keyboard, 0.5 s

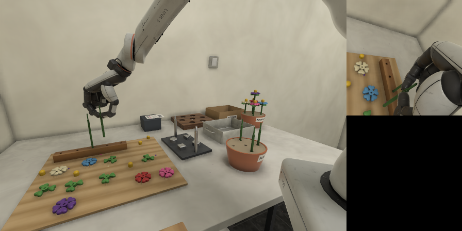R -279 172 586, -9 100 3, -97 -9 24, 0, tips 24 53 154, 26 78 156, 9 63 92, -14 60 82, -31 59 74. Base. Camera 365, 0 27 96, 100 1 0

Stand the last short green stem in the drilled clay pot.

> d118 r1 s30
